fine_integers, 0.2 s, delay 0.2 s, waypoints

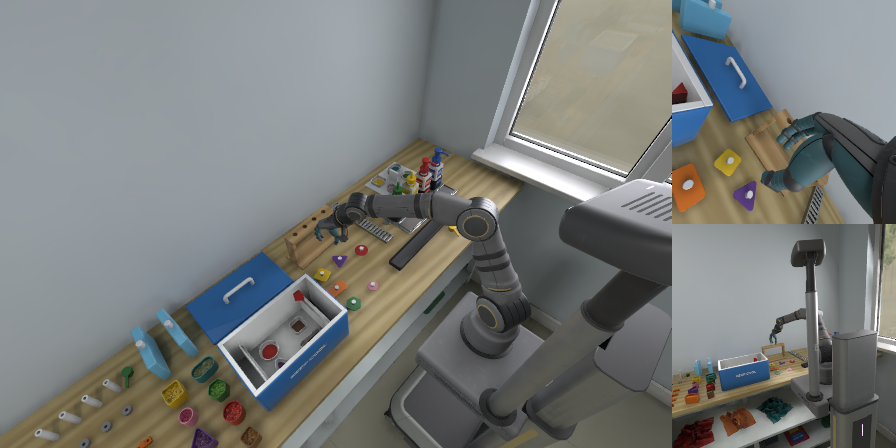R 585 142 216, 0 0 -100, 95 30 0, 41, tips 13 12 104, 20 66 105, 5 66 105. Base. Camera 25 572 1059, 52 -43 -74, -69 -72 -6
58533,14169,21555,-18544,-25337,2,4117,1269,1210,10409,2044,6553,10524,543,6620,10483,0,0,0

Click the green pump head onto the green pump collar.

58558,14181,21524,-18593,-25283,13,4119,1279,1187,10410,2038,6547,10521,539,6603,10479,106,12661,-34
